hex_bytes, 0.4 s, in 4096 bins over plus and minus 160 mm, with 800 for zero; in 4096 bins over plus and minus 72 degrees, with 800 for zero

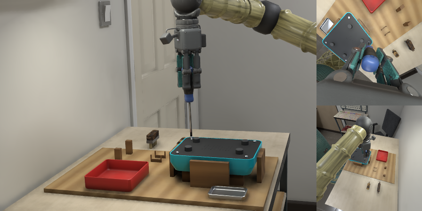R 76 232 1428, 0 100 0, -27 0 96, 31. Base. Camera 1339, -1 20 98, 100 4 0

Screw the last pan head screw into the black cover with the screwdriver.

7F77FE81E800801B07FFF800800800
